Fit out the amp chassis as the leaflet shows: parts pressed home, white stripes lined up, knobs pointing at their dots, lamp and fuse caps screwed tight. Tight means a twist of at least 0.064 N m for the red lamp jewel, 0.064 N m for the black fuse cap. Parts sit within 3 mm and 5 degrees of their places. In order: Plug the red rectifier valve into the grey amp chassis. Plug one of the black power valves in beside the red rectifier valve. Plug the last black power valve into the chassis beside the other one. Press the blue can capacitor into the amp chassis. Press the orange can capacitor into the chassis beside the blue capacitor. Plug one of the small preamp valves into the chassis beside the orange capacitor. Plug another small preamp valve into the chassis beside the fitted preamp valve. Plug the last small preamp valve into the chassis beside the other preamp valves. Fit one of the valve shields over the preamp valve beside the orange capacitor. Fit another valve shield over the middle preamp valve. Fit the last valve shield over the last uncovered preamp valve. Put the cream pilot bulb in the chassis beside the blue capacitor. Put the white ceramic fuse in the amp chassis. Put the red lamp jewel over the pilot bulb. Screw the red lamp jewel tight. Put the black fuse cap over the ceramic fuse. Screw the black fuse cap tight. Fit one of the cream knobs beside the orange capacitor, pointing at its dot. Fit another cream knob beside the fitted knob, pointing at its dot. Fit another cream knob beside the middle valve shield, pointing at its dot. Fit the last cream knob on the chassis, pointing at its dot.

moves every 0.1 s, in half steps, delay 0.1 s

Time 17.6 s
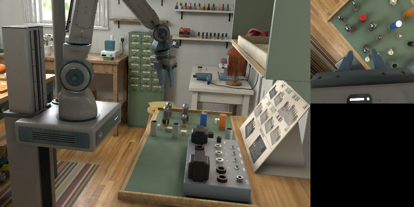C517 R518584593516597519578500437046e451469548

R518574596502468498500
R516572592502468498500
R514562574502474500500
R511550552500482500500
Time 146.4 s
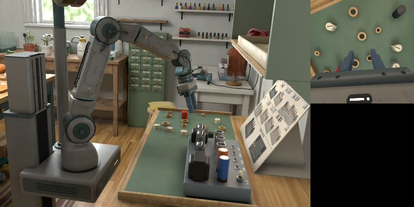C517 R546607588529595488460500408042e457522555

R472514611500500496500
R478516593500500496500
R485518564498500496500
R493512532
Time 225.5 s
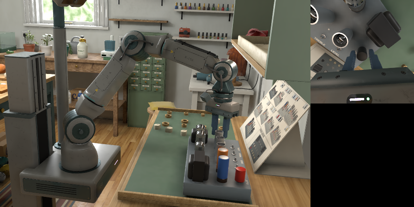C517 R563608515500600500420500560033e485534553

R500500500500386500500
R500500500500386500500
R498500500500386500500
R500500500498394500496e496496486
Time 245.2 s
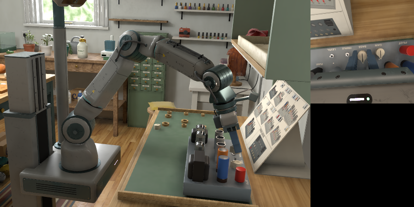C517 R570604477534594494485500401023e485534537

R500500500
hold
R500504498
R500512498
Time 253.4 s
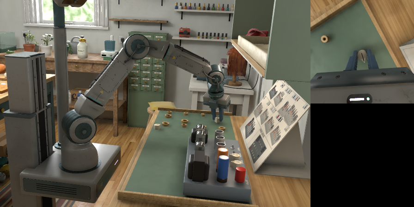C517 R578616597520594528581500441022e483536568

R498412424500538500500
R498428396500542500500
R495450382500542500500e465474473
R493472372500542500500e471480475
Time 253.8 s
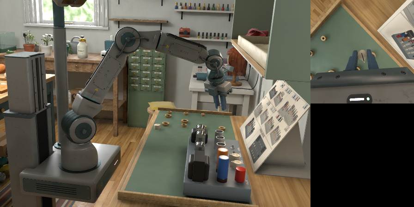C517 R578601578527594521561500421022e475530563

R493482368500542500500
R493490366500542500500
R493492366500542502500
R493494368500542502500
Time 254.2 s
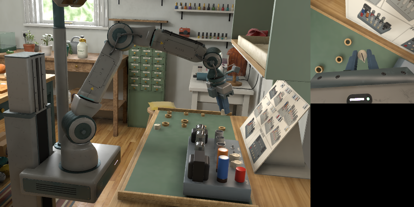C517 R576599551532594512535500406022e471527557

R493494368498542500500
R493494368498542500500e506500484
R491494368500542500500e514504486
R491496368500542500500
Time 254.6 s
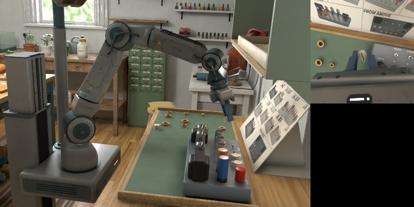C517 R574597524534594502505500400022e472527552

R491498366500542500500
R491504366500542500500
R491516374500540500500
R494532402498534500500
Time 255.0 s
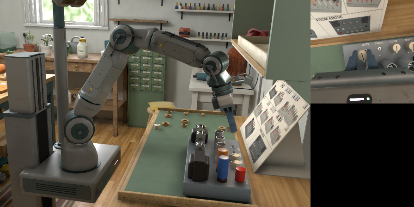C517 R572598497533594492476501403022e478530547

R497544438498524500500
R499534474498514500500
R498512490
R498500500
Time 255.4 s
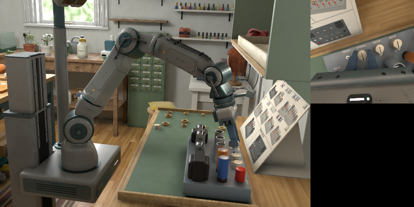C517 R572604488532594488464500407022e482532546

hold
hold
R500506500
R500514500
R500520500
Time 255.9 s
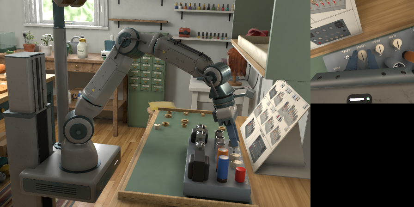C517 R572605489532594488465500406022e482532546

R500520500
R500518500
R500518500e508504506
R500516502
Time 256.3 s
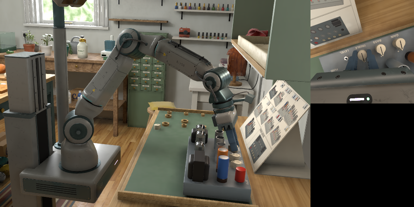C517 R572609489532594488465500406022e484533546

R500518502
R500520500
R500526500
hold
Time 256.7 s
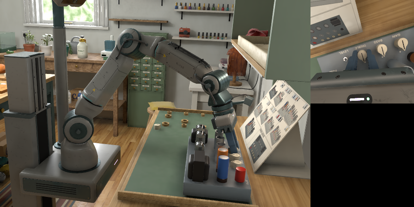C517 R572611489533594487465500406022e484533547

hold
R500516500
R500508500
R500502500
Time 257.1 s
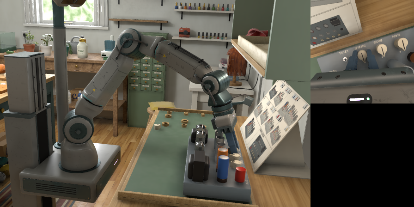C517 R572611489532594487465500406022e484533547

R500498500
hold
R500496500
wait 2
R500496500500498500511
hold
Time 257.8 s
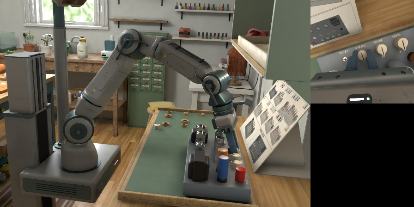C517 R572611489532594488465500406022e484533546

hold
hold
hold
hold
R500468500
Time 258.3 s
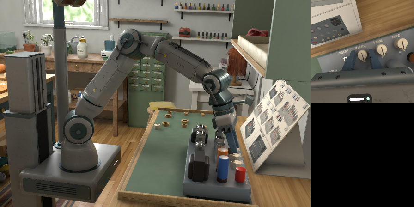C517 R572610489532594488465500406033e484533546

R496434504
R484408520
R469410541
R450438569
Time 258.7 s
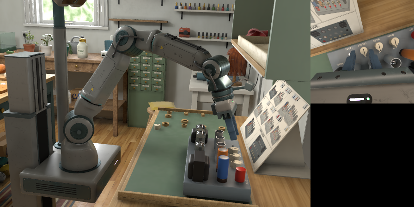C517 R569594493532594488465500406033e476529548

R432476590500506500500e403460528
R428508596502530500500
R430522592502554502500
R432528584502572502500
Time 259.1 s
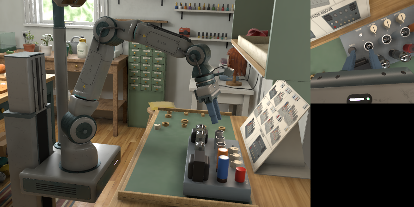C517 R555593511530594482448500415033e457521553

R432530582500580502500
R430532582500586502507e467498535
R426534588500594502500e479506554
R420534596500598502500e486512576
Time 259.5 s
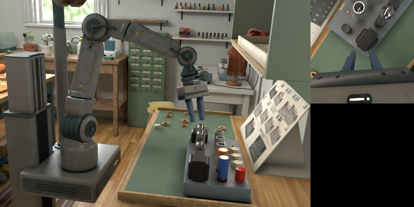C517 R541599528514594469409500459040e448520559

R416534598500600502500e490520592
R416534600500602502500
R418536602500602502500
R418536604502602502500
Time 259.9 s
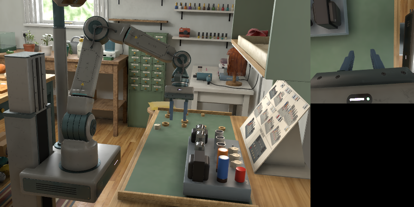C517 R524606549490594467404500529040e446526578

R418534606502602502500
R426534596502592502500
R444534579500572502500
R463528551500548500500
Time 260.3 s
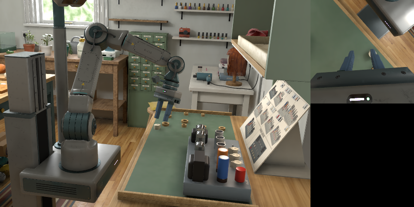C517 R509613568473594479439500579040e442533594

R485514524502524500500
hold
hold
hold
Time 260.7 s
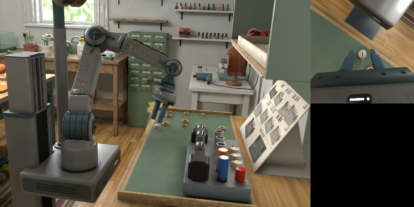C517 R507615571471594482448500585040e441534596

R500522502
R500542500
R500540500
R500522500
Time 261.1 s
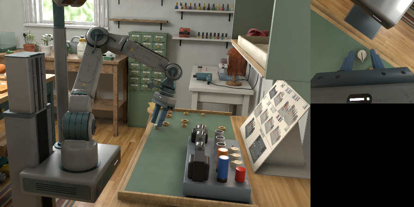C517 R507621571471594482448500585040e443536598

R500508500
hold
hold
R500500500500500500460
hold
